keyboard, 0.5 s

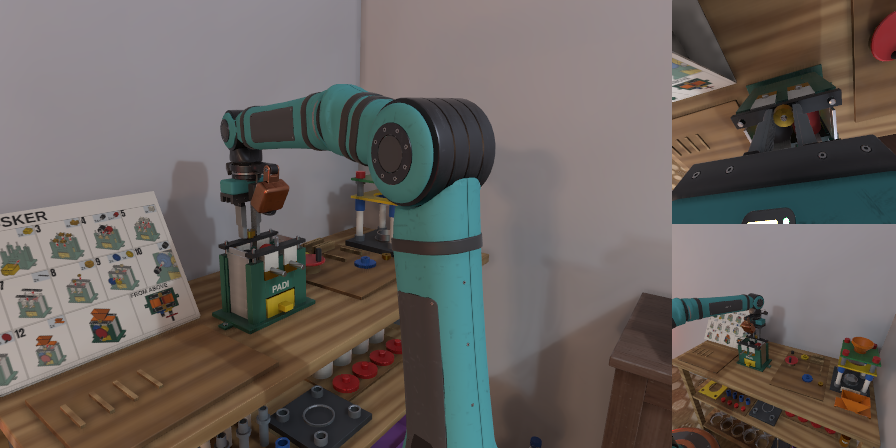R -194 285 1004, 0 100 0, 68 0 74, 25. Base. Camera 464, 0 26 97, 100 0 0

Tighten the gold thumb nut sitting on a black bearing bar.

> r1 z15
